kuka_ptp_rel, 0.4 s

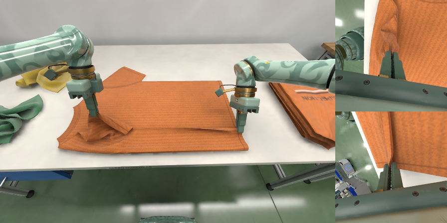R joints 101 37 -116 77 -100 117 -94, 447 -267 833, -62 1 -78, 78 0 -62, 4. L joints 98 44 -92 91 149 -126 1, 472 252 902, -38 1 -92, 92 -2 -38, 3. Torso joints 256. Base. Head 0 52. Camera 176 0 1283, 62 0 -79, 0 -100 0

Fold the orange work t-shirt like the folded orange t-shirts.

R: PTP_REL {A1 -0.09, A2 -0.05, A3 0.09, A4 0.12, A5 0.03, A6 -0.10, A7 0.24}
R: GRIP(0.0)
L: PTP_REL {A1 -3.21, A2 -7.53, A3 -0.63, A4 -15.71, A5 1.20, A6 -3.03, A7 -6.29}
L: GRIP(0.0)
